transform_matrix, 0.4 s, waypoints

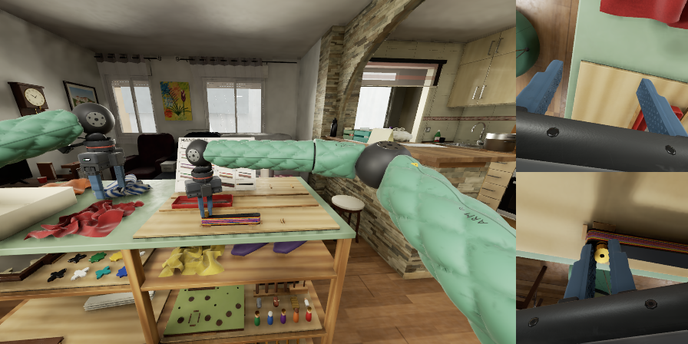R 659 269 64, 0 0 -100, 59 -81 0, 15. L 589 539 164, 0 0 -100, 98 21 0, 80. Camera 153 19 372, 95 13 -29, 13 -99 0
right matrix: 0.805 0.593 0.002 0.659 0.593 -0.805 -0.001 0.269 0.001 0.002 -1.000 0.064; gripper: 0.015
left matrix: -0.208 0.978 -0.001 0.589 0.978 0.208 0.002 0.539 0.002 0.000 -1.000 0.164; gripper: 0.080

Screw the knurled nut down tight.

right matrix: 0.981 -0.195 -0.001 0.658 -0.195 -0.981 -0.002 0.269 -0.001 0.002 -1.000 0.063; gripper: 0.000
left matrix: -0.209 0.978 -0.001 0.588 0.978 0.209 0.001 0.539 0.001 -0.001 -1.000 0.163
